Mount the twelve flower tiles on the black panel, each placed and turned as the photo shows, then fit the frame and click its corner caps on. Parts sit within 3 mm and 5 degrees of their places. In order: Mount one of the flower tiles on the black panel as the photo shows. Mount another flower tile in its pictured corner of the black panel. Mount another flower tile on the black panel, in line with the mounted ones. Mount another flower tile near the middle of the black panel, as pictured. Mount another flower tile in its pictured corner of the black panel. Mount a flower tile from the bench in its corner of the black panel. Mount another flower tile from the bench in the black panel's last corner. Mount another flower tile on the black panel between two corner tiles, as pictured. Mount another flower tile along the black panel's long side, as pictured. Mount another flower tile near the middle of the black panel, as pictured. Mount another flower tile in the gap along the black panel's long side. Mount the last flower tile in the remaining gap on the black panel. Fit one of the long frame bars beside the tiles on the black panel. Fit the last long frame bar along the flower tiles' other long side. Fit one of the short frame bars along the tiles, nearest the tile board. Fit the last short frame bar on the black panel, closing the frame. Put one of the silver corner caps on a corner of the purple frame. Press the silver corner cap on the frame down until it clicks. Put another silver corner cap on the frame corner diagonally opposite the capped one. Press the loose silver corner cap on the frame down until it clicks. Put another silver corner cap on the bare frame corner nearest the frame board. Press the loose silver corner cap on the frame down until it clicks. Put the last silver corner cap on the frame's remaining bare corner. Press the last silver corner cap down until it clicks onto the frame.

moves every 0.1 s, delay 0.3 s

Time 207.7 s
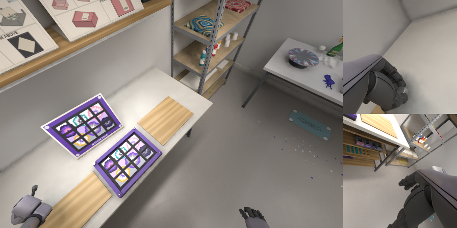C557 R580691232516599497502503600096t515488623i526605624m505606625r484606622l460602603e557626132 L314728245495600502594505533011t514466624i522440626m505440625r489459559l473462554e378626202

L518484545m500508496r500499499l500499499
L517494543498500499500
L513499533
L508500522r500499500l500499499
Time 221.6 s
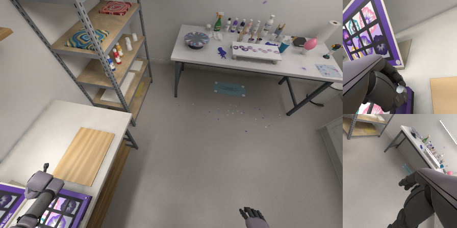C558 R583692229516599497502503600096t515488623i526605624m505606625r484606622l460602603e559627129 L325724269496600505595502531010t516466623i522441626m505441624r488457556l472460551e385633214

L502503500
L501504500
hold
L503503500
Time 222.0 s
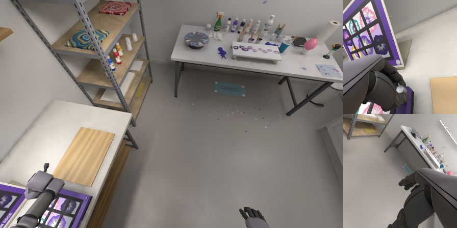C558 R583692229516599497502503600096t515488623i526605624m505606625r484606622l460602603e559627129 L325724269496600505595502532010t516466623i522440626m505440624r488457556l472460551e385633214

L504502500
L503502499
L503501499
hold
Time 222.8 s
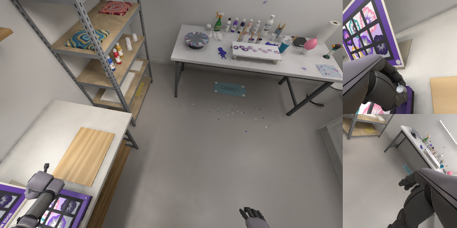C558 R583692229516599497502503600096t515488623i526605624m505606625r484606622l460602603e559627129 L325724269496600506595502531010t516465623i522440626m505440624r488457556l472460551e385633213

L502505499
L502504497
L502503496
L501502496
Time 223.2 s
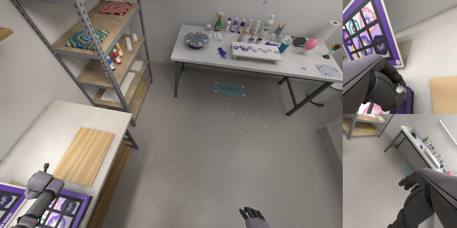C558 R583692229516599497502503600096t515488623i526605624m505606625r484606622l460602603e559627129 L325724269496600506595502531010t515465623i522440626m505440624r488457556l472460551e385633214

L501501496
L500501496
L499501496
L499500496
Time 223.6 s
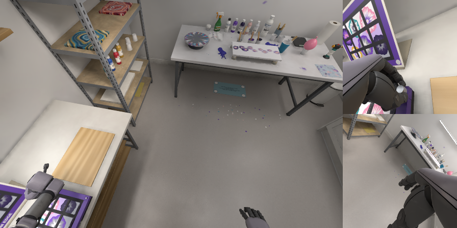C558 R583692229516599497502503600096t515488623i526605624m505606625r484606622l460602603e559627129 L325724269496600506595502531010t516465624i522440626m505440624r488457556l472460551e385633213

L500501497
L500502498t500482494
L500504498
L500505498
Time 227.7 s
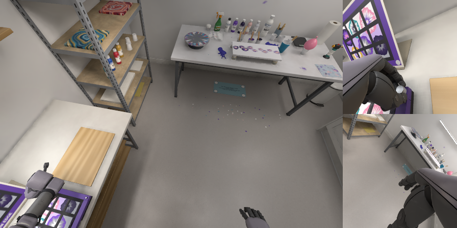C558 R583692229516599497502503600096t515488623i526605624m505606625r484606622l460602603e559627129 L325724270496600505595502532010t514465624i522440626m505439625r488457556l472460551e385633214

L500504501
L501503501
L501502500
L501502500
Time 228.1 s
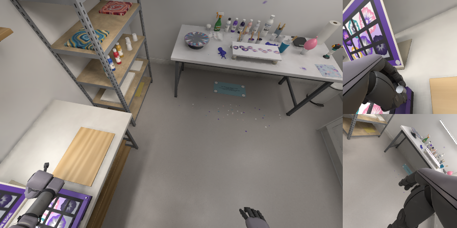C558 R583692229516599497502503600096t515488623i526605624m505606625r484606622l460602603e559627129 L325724270496600505595502531010t514466623i522440625m505440624r488457556l472460551e385633214

L501502500
hold
L502502500
L503501501
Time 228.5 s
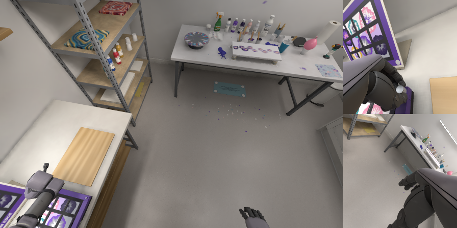C558 R583692229516599497502503600096t515488623i526605624m505606625r484606622l460602603e559627129 L325724269496600505595502531010t514466623i522440626m505440624r488457556l472460551e385633214

L502501501
L501501501t503483494i499511496m500510496
L501502500
L501503500
L501504501
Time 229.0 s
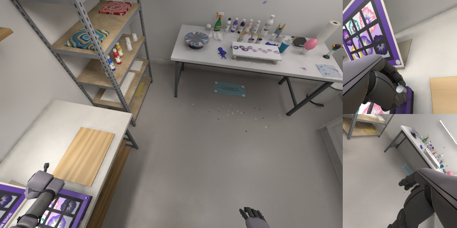C558 R583692229516599497502503600096t515488623i526605624m505606625r484606622l460602603e559627129 L325724269496600505595502532010t515465623i522440626m505440624r488457556l472460551e385633214

hold
L503502501
L503502500
hold
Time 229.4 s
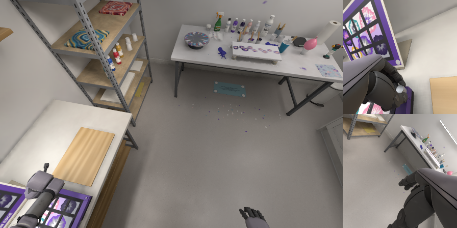C558 R583692229516599497502503600096t515488623i526605624m505606625r484606622l460602603e559627129 L325724270496600505595502531010t515465623i522440625m505440624r488457556l472460551e385633214

L502502499
L502503500
L502504500
hold
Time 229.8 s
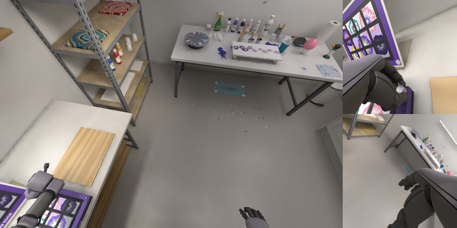C558 R583692229516599497502503600096t515488623i526605624m505606625r484606622l460602603e559627129 L325724269496600505595502531010t515465623i522440626m505440624r488457556l472460551e385633213

L503503500
L504503500
hold
hold
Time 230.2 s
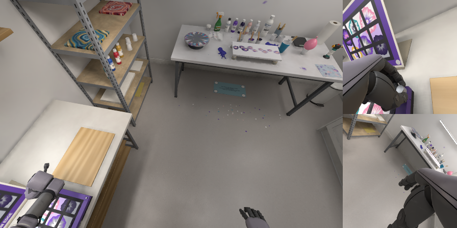C558 R583692229516599497502503600096t515488623i526605624m505606625r484606622l460602603e559627129 L325724269496600505595502531010t515465623i522440626m505440624r488457556l472460551e385633213

L502501500t501487496i499509497m500508497
L503501500t500496499i500503499m500503499
Lt500501500i500499500m500499500
L503500500
L502496500499500499500t500501500
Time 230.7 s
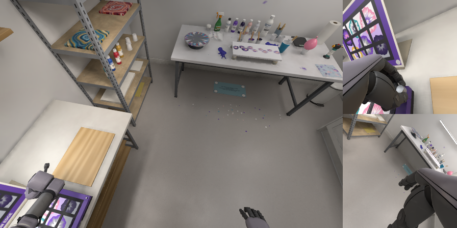C558 R583692229516599497502503600096t515488623i526605624m505606625r484606622l460602603e559627129 L325724269496600505595502531011t516465624i522439626m505440625r488457556l472460551e385633213

L500492500497500498500t500501500i500500499m500500499
L498490500496500497500t500503500i500499499m500498499
L498490500496500497500t500497500i500505499m500501500r500503510l501503508
L499493500t501486496i499510497m500507498r500502507l501502506
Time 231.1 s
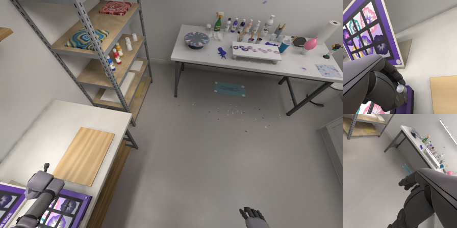C558 R583692229516599497502503600096t515488623i526605624m505606625r484606622l460602603e559627129 L326723269496600504595502531015t516467624i522436626m505437625r488457556l472460551e384632213

L500497500499500499500t501481494i499512497m500509497r500501503l500501502
Lt502482494i499511497m500509497r500500497
Lt502479492i499511496m500510496r500500497
Lr500500497l500499498
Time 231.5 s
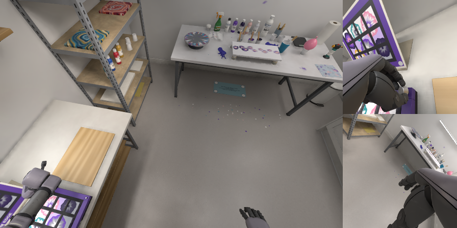C558 R583692229516599497502503600096t515488623i526605624m505606625r484606622l460602603e559627129 L325720269500600500595500531012t515466624i522439625m505438624r489460563l473462557e381629213

Lt501488495i500505498m500505498r500499497l500499498
Lt501494497i500503499
L499503499t501494498i500504499r500499499
L500505499t502493497i499506498m500504498
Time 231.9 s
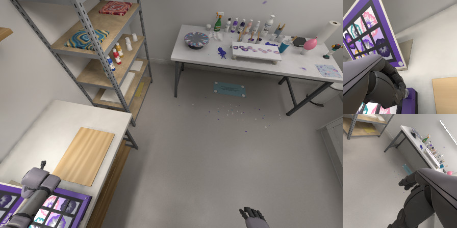C558 R583692229516599497502503600096t515488623i526605624m505606625r484606622l460602603e559627129 L326719269500600500595500531000t516453620i521447623m505443623r488459559l473461554e381629213

L500505500t502492497i499508498m500504499
L500505500t500510505i500498501m500497503r500502509l500502507
Lt500508505i500501501m500499503
L500502500t500506504i500502501m500501502
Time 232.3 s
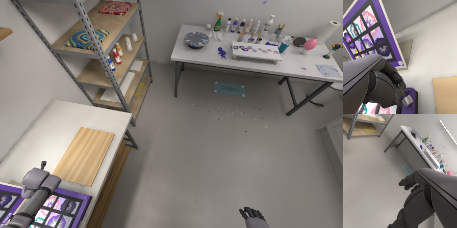C558 R583692229516599497502503600096t515488623i526605624m505606625r484606622l460602603e559627129 L326721269500600500595500531000t515452619i521445624m505446622r488458558l472461552e382630214

Lt500499502m500503501
L500500500i500504500m500504500
Lt501491497i500505498m500504498r500500499
L500500500t503478490i499512495m500510495r500500497l500500498
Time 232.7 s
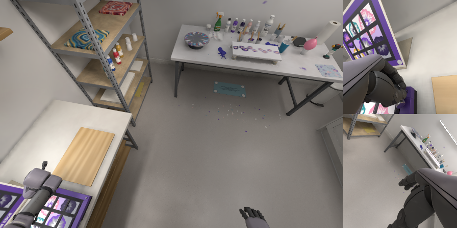C558 R583692229516599497502503600096t515488623i526605624m505606625r484606622l460602603e559627129 L325722269500600500595500531000t515460624i521446625m505446625r489460566l473463559e383631215

Lt504473487i499515494m500512494
L499502500t502483493i499510496m500507497r500500497l500500497
L497504500t501493497i500506498m500502499r500500497
L498505500t500499499i500502499m500498500r500500497l500500498
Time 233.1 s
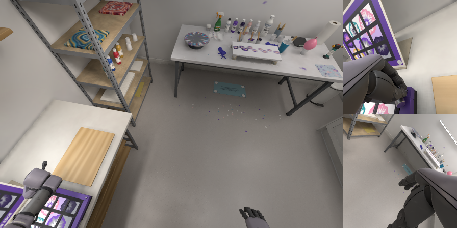C558 R583692229516599497502503600096t515488623i526605624m505606625r484606622l460602603e559627129 L325722269500600500595500531000t515455623i521448625m505450624r489460565l473463558e383631214

L500506500t502490496i499507498m500503499r500500497l500500498
L501508499t504477489i499513495m500509495r500499498l500500498
L501510499t506469484i499518492m500514492r500499498l500499498
L501513499r500499498l500499498
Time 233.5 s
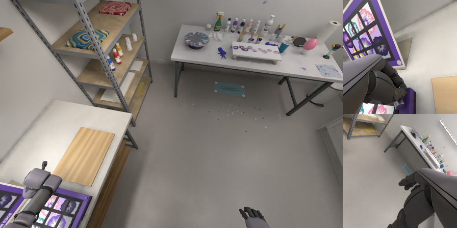C558 R583692229516599497502503600096t515488623i526605624m505606625r484606622l460602603e559627129 L324723269500600500595500531000t514457623i521448625m505449624r489460561l473463556e384632216

L501515498r500499498l500499498
L501500500500500500500r500499498l500499498
L501500499r500499498
Ll500499499
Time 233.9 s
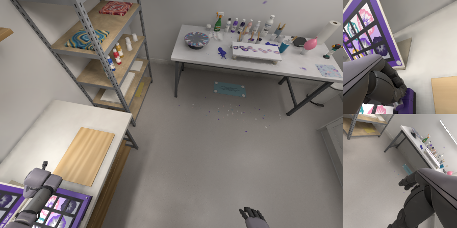C558 R583692229516599497502503600096t515488623i526605624m505606625r484606622l460602603e559627129 L324723269500600499595500531000t513456623i521450625m505450624r488459558l473462553e385632216

Lt505474487i499515493m500511493r500499499l500499499
Lt504479491i499512495m500509496r500499500l500499500
Lt504485494i499509496m500506497r500500501
L501503499t503490496i499506497m500504498r500501502l500500502
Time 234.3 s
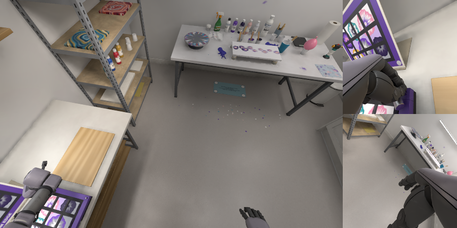C558 R583692229516599497502503600096t515488623i526605624m505606625r484606622l460602603e559627129 L324722269500600499595500531000t514455623i521449625m505451624r488457556l472460551e384631216

L501504498501500500500t502495498i500504498m500501499r500501503l500501502
L502506497r500501504l500501503
L502508497m500502499l500501503
L502510497t502493498i500506498m500503499l500501502
L502513497t503492498
L502515497t503491497i499507498m500505498
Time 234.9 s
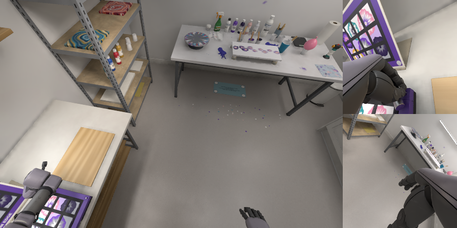C558 R583692229516599497502503600096t515488623i526605624m505606625r484606622l460602603e559627129 L324723269500600500595500531000t514455623i521448625m505449624r488459560l473461554e384632215

L503517496t504489496
L503520495t504488496i499507497m500506497
L502501499500500500500t505487496l500500499
L502502499t506486495i499507497m500507496r500500499
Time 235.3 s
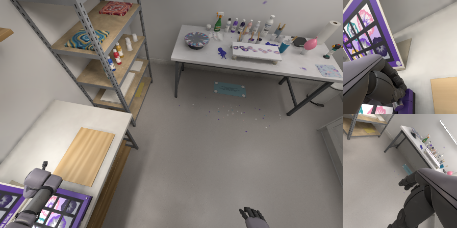C558 R583692229516599497502503600096t515488623i526605624m505606625r484606622l460602603e559627129 L324723270500600500595500531000t512456623i521449625m505448625r488459561l473462555e385632216

Lt504486495m500509496
Lm500508496
Lt504485494
Lt504484493i499509496m500509495l500499499
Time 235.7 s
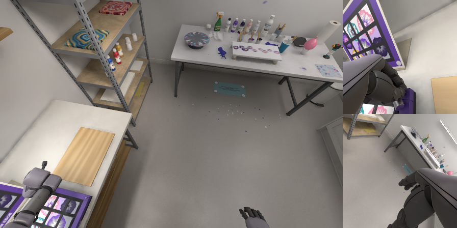C558 R583692229516599497502503600096t515488623i526605624m505606625r484606622l460602603e559627129 L324722270500600500595500531000t513455623i521449625m505448625r488459560l473462555e384632216

L501500500t504483493i499510496r500500499
L502495499t505482492i499511495m500510494
L501489499t505481491m500511494
L500485500t505480491i499512495r500499499l500500499
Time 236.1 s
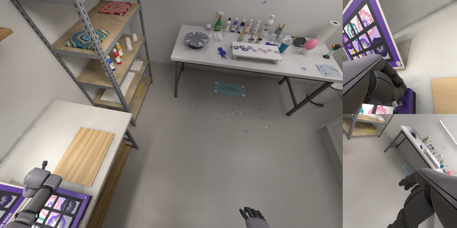C558 R583692229516599497502503600096t515488623i526605624m505606625r484606622l460602603e559627129 L324723270500600500595500531000t513454623i521449625m505448625r488459560l473461554e384632216

L502482498t504483492i499510495m500509495
L508479493t503497498i500500499m500499498r500501502l500501502
L513481488t502516501i501488500m500488500r500502506l500501505
L515488487t502522502i501485501m500486501r500502507
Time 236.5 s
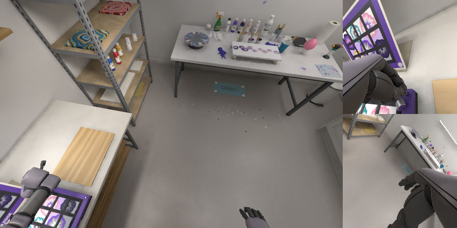C558 R583692229516599497502503600096t515488623i526605624m505606625r484606622l460602603e559627129 L325718270500600500595500531000t513453623i521448625m505448625r488458559l473461553e379627212

L513495490500499499500t501521502m500486501l500501504
L507499495i501490500m500491501
Lm500495500
Ll500500501
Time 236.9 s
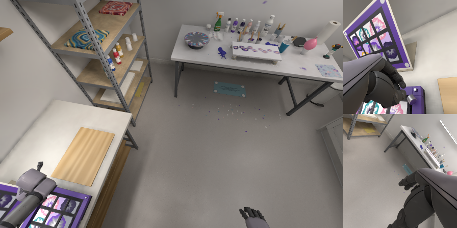C558 R583692229516599497502503600096t515488623i526605624m505606625r484606622l460602603e559627129 L330711265499600500595501531017t515469624i522437626m505437625r489460565l473462558e373619205

Li500499500
hold
hold
Lt500501500i500499500
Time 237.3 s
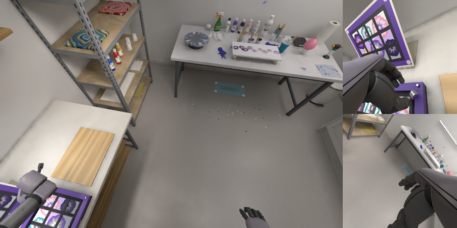C558 R583692229516599497502503600096t515488623i526605624m505606625r484606622l460602603e559627129 L331711264500600500595500532031t515476624i523430625m505430625r489460566l473463560e373619204

Lt500507501i501491502m500507496
Lt500520502i502479502m500519480
Lt500529500i502474500m500526461
Lt500527498i502477498m500519460
Lt500519497i501484497m500507470
Lm500502488
Lm500500494
